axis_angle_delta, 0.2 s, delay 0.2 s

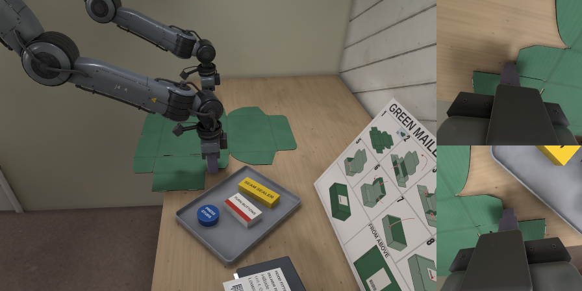R 537 -197 839, 4 2 -100, -2 -100 -2, 0. L 535 211 833, 5 1 -100, 1 -100 -1, 0. Base. Camera 541 -924 1455, 1 80 -59, 100 -4 -3

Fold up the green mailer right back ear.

right position: -0.1 0.8 2.2; rotation: 1.00 -0.01 0.01 20.0
left position: 0.0 -0.6 -0.3; rotation: -0.90 -0.42 -0.13 0.9; gripper: 0.0
base: 0.0 0.0 0.0
